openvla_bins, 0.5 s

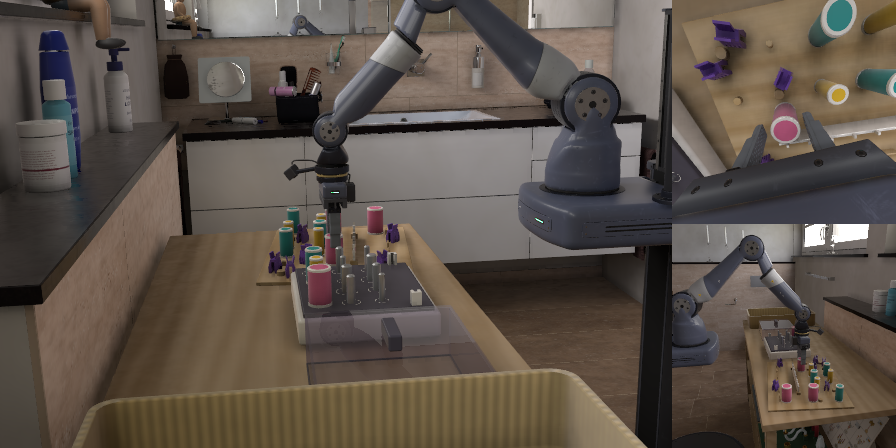R -4 29 1668, 3 97 23, -10 -23 97, 54. Base. Camera 1256, -3 -97 -23

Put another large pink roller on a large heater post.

128 128 129 128 128 128 71 128 128 128
